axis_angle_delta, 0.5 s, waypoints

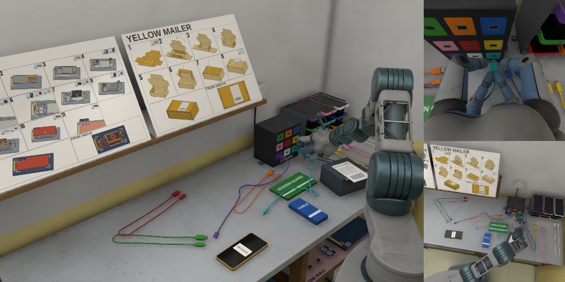R 488 -564 60, 72 -28 -63, -67 -51 -53, 22, tips 0 -30 158, 30 0 157, 0 11 156, -11 0 156. Base. Camera 37 814 854, 48 -74 -47, -85 -53 -1

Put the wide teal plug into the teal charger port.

position: 0.5 -0.2 -0.1; rotation: -0.25 -0.97 -0.03 2.6; gripper: 0.8; thumb: 0.0 0.0 0.0; index: -0.1 0.0 0.0; middle: 0.0 -1.7 -1.0; ring: 1.7 0.0 -1.0
base: 0.0 0.0 0.0
